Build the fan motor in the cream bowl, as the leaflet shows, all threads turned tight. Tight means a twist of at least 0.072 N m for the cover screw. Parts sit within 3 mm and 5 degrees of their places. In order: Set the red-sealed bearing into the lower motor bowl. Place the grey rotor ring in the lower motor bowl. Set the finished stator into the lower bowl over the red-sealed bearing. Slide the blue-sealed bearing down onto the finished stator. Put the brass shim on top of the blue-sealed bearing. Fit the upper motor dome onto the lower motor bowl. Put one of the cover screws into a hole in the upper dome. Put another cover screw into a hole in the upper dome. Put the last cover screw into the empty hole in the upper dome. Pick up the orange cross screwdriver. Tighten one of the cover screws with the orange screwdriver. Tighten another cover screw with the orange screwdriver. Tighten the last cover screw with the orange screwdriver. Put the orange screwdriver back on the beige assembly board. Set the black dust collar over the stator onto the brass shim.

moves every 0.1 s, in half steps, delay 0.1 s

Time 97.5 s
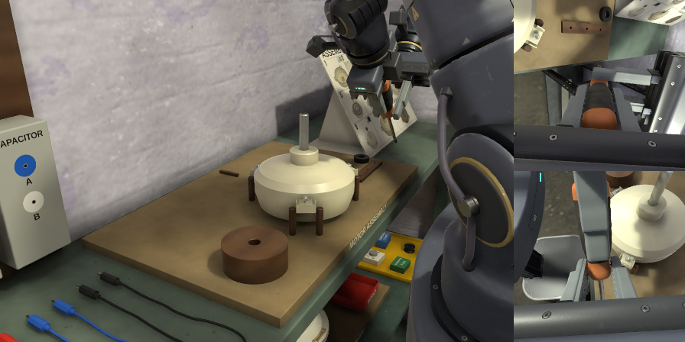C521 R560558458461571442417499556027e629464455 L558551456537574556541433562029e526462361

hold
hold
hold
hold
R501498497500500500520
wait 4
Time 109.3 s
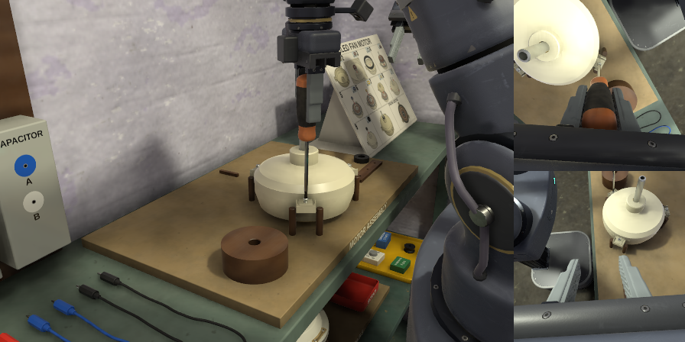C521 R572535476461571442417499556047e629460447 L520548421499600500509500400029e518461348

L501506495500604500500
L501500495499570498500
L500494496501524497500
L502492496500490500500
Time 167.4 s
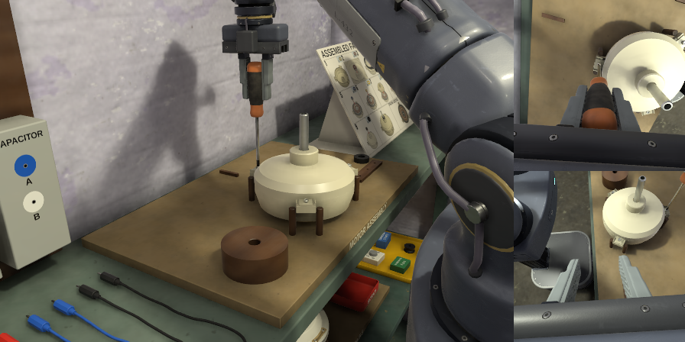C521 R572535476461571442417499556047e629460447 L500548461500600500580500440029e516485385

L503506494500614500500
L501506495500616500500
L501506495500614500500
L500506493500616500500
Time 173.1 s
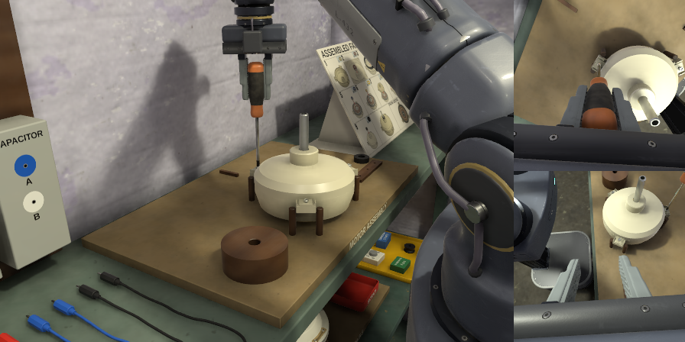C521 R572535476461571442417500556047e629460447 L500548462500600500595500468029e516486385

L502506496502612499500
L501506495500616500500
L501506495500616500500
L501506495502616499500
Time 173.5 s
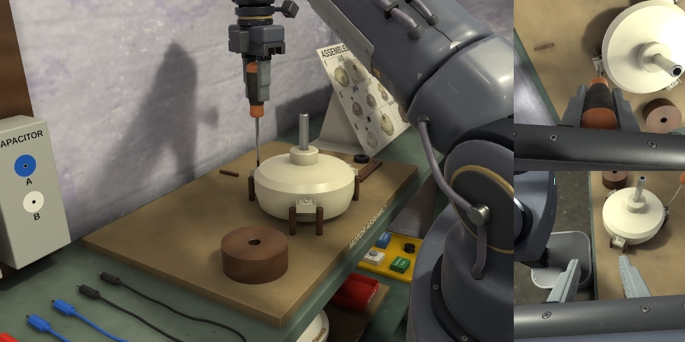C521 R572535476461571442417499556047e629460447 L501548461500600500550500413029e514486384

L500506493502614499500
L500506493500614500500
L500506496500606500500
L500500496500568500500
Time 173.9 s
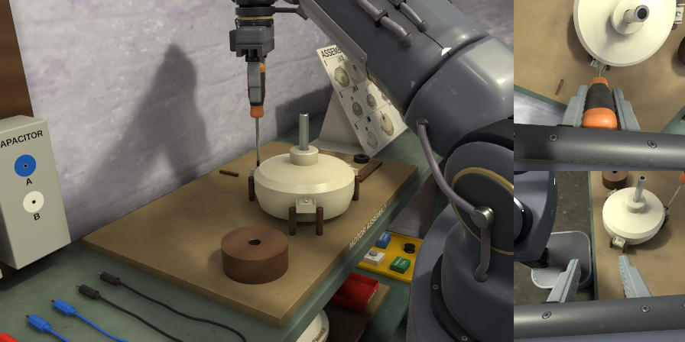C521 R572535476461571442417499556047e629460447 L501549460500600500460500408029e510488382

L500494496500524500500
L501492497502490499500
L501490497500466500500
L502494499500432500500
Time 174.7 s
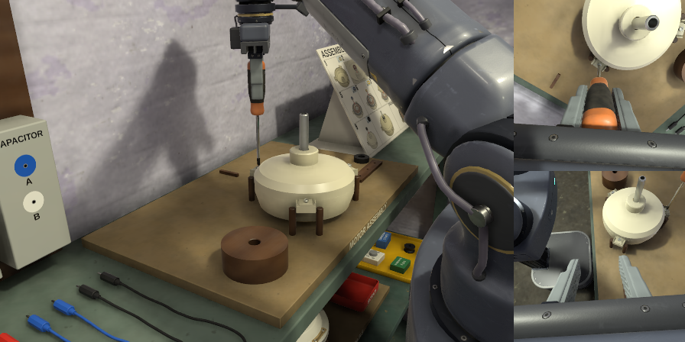C521 R572535476461571442417500556047e629460447 L501547461500600500516500401029e513486384

L500498500500388500500
L500498500501388502500
L497498499501386502500e508500507
L497498499500388500500
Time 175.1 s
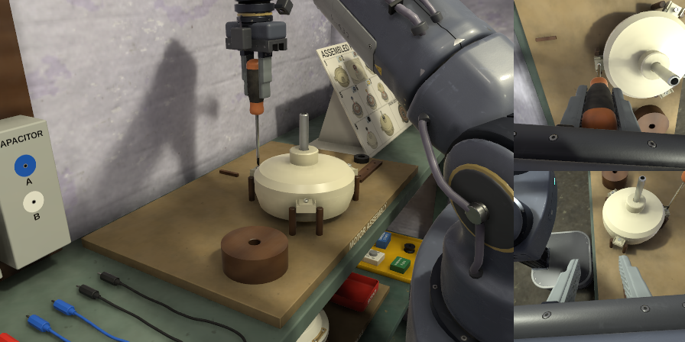C521 R572535476461571442417500556047e629460447 L500547462499600500584500445029e516485385

L496500498502388499500
L498498497500388500500
L498496497500388500500
L498498497500388500500
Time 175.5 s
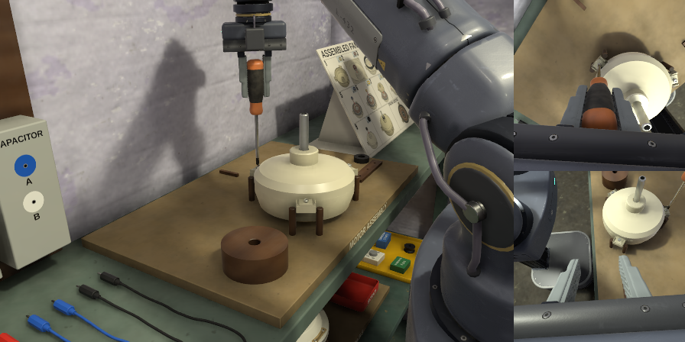C521 R572535476461571442417500556047e629460447 L500547462500600500597500525029e519484386

L497500495500388500500
L497498495502386499500
L499498494502388499500
L500498493500388500500
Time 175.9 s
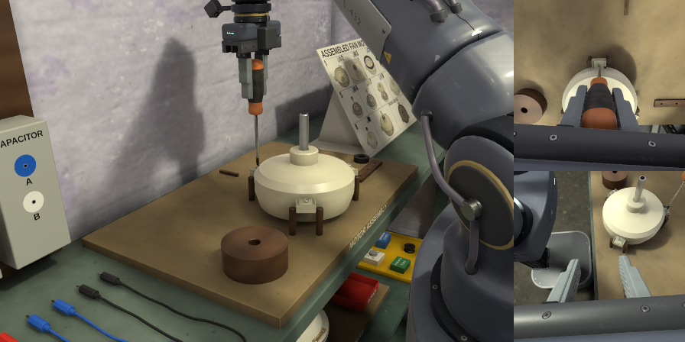C521 R572535476461571442417500556047e629460447 L499547462500600500547500588029e522483386

L500498493500386500500
L499496494500386500500
L500496493500386500500
L501498495500388500500
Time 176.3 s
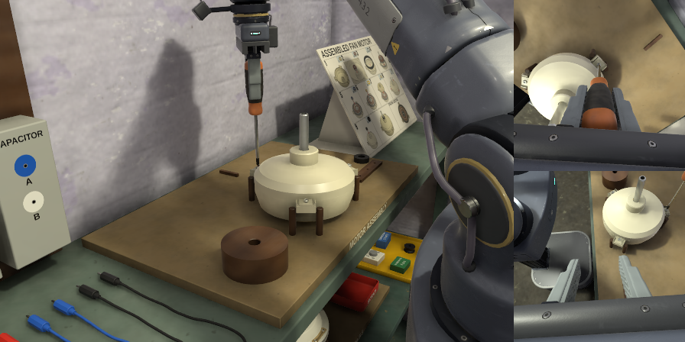C521 R572535476461571442417500556047e629460447 L499547461500600500467500594029e525482387

L503498494501394502500
L501498495501432502500
L500498496500476500500
L501498497
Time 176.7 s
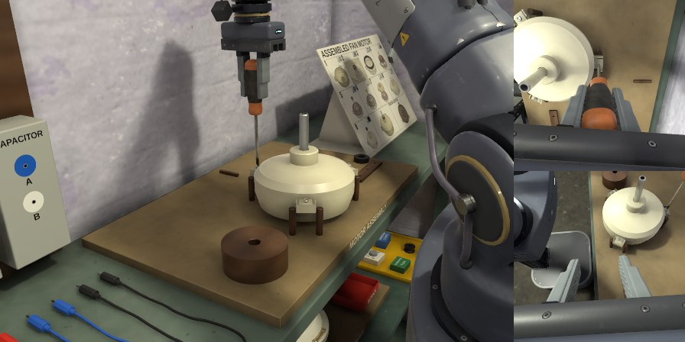C521 R572535476461571442417499556047e629460447 L499547460500600500419500558029e528481387

hold
hold
L502500496
L502502496
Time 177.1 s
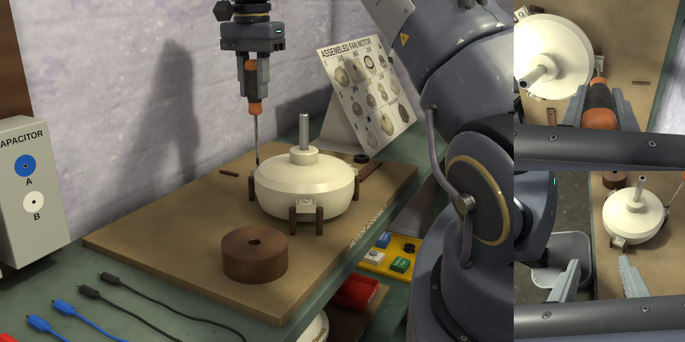C521 R572535476461571442417500556047e629460447 L499547460500600500419500558029e528481387

L502506496
L502510496500502500500
L501508497500514500500
L501504497500534500500
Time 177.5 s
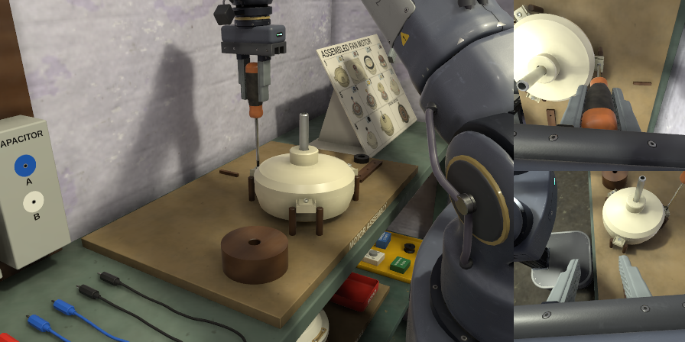C521 R572535476461571442417499556047e629460447 L499549460500600500421500561029e528481387

L499504498500564500500
L500504500500592500500
L498504501499604498500
L498504501499608498500
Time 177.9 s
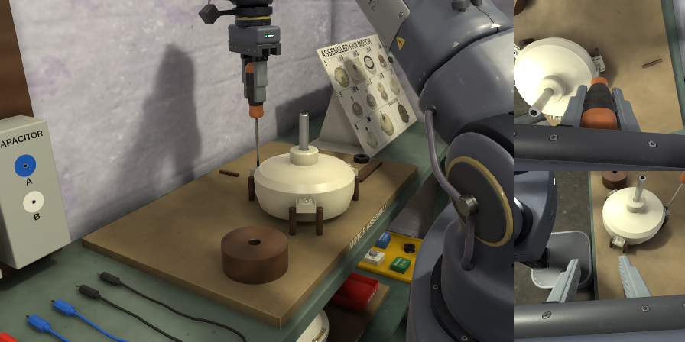C521 R572535476461571442417499556047e629460447 L499549461499600500470500595029e525482387

L500504500502606499500
L502504499502608499500
L503504501500606500500
L503504501500608500500
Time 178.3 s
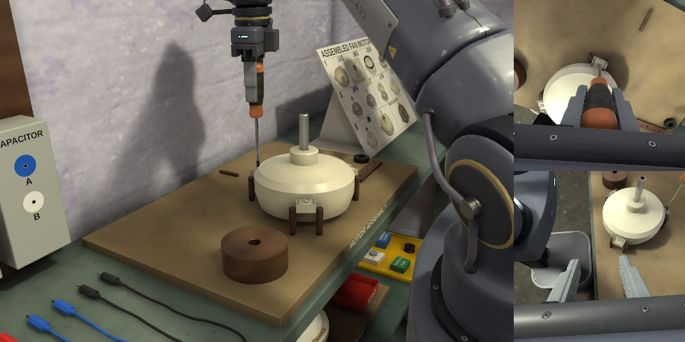C521 R572535476461571442417499556047e629460447 L499549461499600500544501590029e522483386

L503504501502608499500
L502504499502606499500
L504504500502606499500
L504504500502608499500
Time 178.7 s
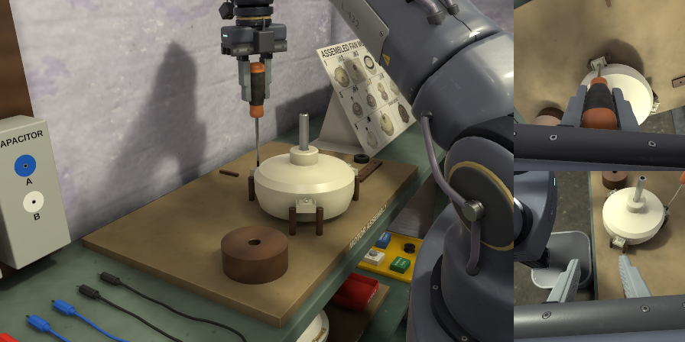C521 R572535476461571442417499556047e629460447 L500549462499600500594501533029e519484386

L503504498500610500500
L505504497502608499500
L504504495501610497500
L504504495501606497500e476512495
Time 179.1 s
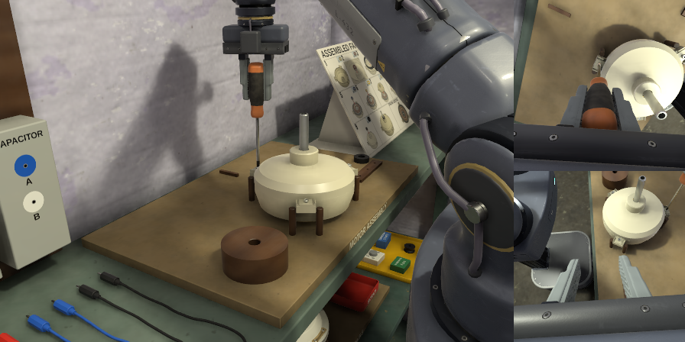C521 R572535476461571442417499556047e629460447 L500549462499600500590501456029e516485385

L504504495501608497500
L504504495501608497500
L503504494501608497500
L501504495501608497500
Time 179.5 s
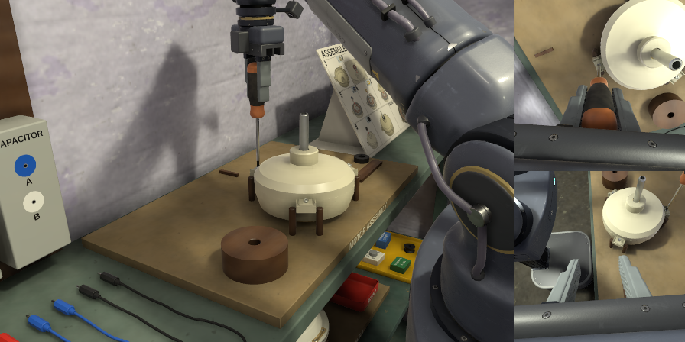C521 R572535476461571442417499556047e629460447 L501549461499600500532500405029e513487383

L501504495501608497500
L501504495500610500500
L501504495502606499500
L499504494501602497500
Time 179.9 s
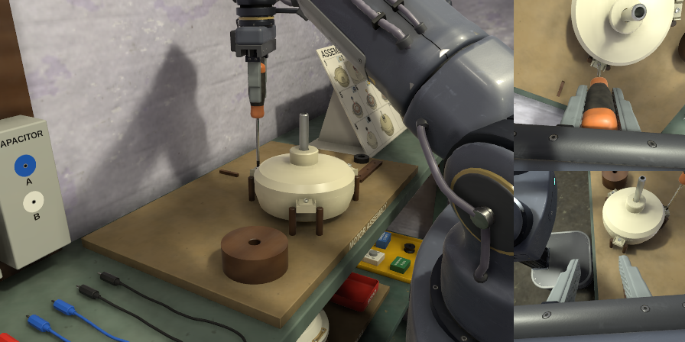C521 R572535476461571442417499556047e629460447 L501549460499600500457500410029e510488382

L500504496501566497500
hold
hold
hold
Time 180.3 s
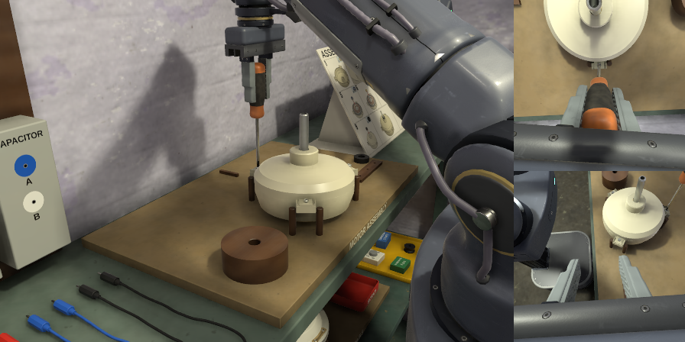C521 R572535476461571442417499556047e629460447 L500549460499600500433500425029e509488382

L502494496
L502482496499500498500
L501470497500482500500
L501462497500460500500
L503472501500436500500
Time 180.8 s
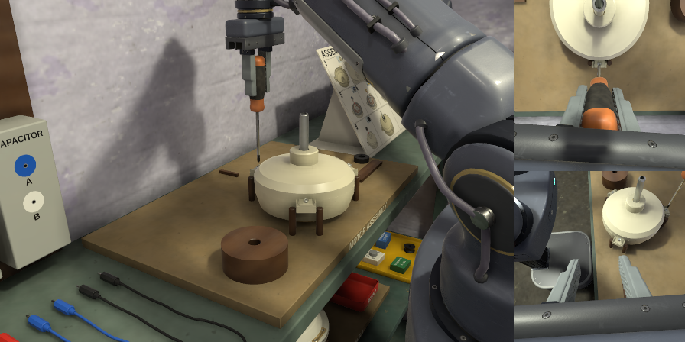C521 R572535476461571442417499556047e629460447 L501544460500600500444500417029e510487382

L508480507500418500500
L518486515500406500500
L526488522500400500500
L536492526500398500500
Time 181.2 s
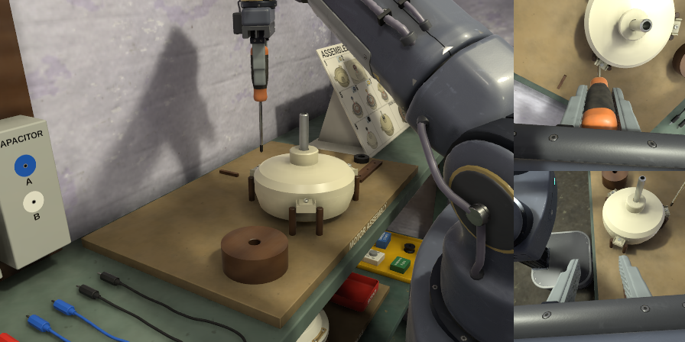C521 R572535476461571442417500556047e629460447 L504541464500600500508500400029e516487386

L541494527501398502500
L549494525501396502500
L556494521500396500500
L564496514502396499500
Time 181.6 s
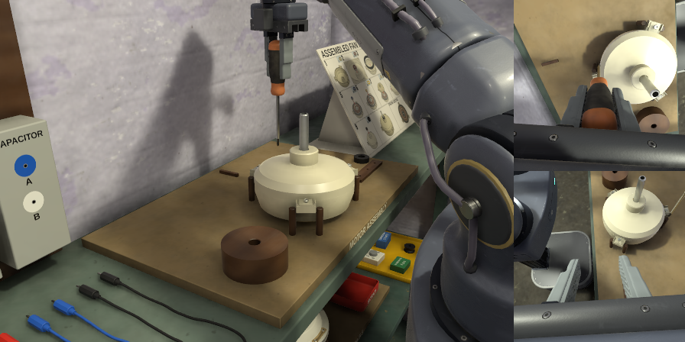C521 R572535476461571442417500556047e629460447 L514540470500600500574500433029e525489392

L567498508502396499500e527494507
L565498497500396500500e524484498
L565498488500394500500e526474492
L560498480502398499500
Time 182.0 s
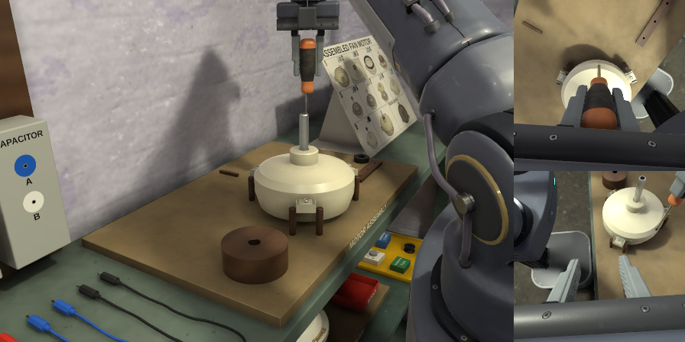C521 R572535476461571442417500556047e629460447 L528540470499600500600501504029e531485392

L555500471502398499500
L549502465499396498500
L544502463499398498500
L535502464500400500500
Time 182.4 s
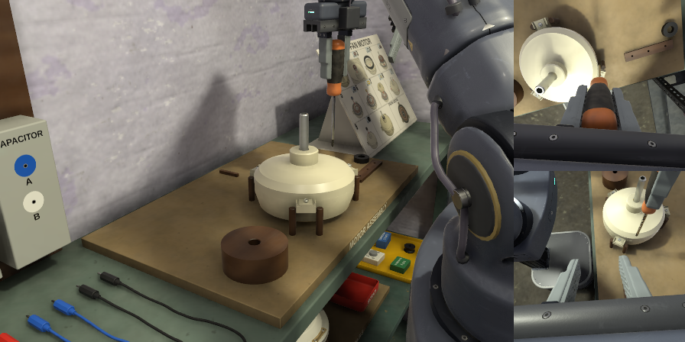C521 R572535476461571442417500556047e629460447 L539541464500600500571500571029e535476386

L527500466500406500500
L518500471500424500500
L510500481500446500500
L506500490500470500500
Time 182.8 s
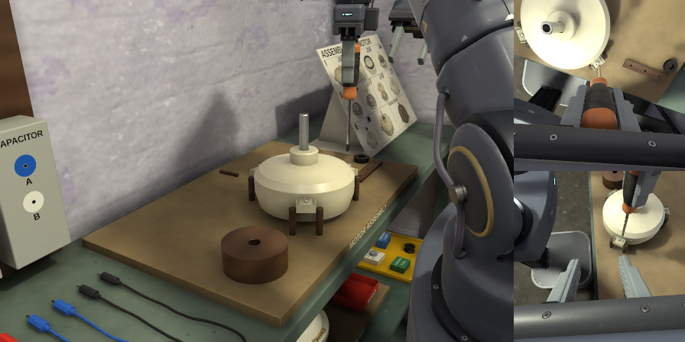C521 R572535476461571442417500556047e629460447 L543541459500600500526500596029e539471382

hold
hold
hold
L500512496
L500526493
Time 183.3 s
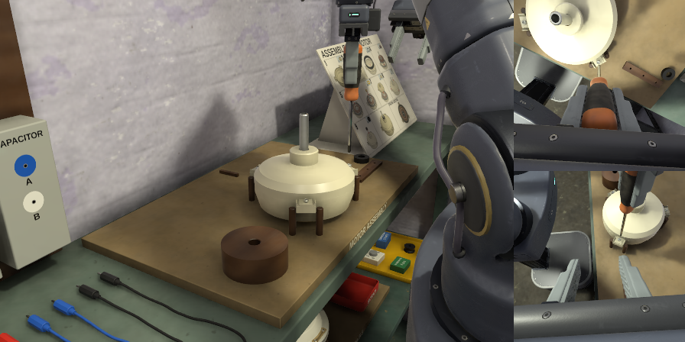C521 R572535476461571442417500556047e629460447 L543541459500600500518500598029e540470381

L500526493
L501518497
L501514497
L501512497500502500500
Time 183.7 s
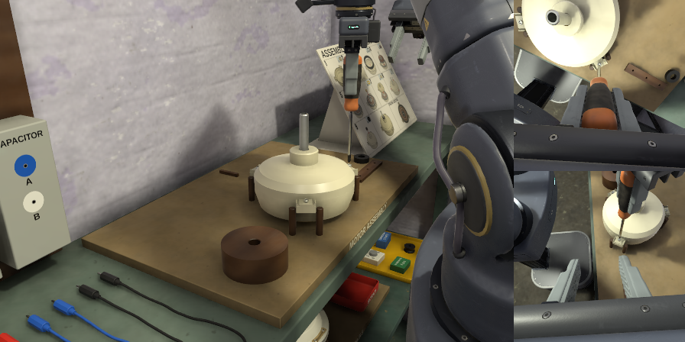C521 R572535476461571442417500556047e629460447 L543547458500600500518500598029e540471382

L501508497500516500500
L501504497500534500500
L501504497500566500500
L502504499500594500500
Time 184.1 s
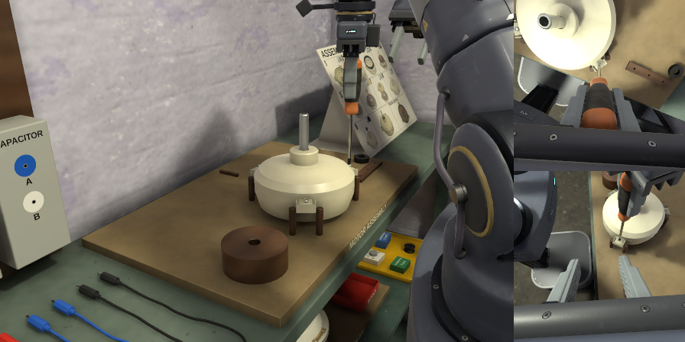C521 R572535476461571442417499556047e629460447 L543548458500600500535500594029e538472382

L502504499500606500500
L502504499500610500500
L503504498500610500500
L503504498500608500500
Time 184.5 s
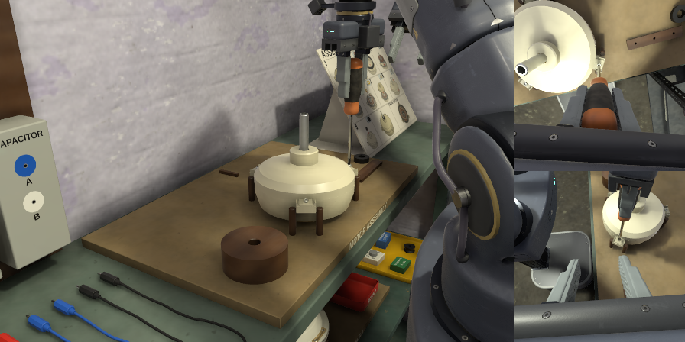C521 R572535476461571442417499556047e629460447 L544548459500600500590500543029e533474382

L503504498500612500500
L502504496500610500500
L502504496500610500500
L502504496500610500500e471520505
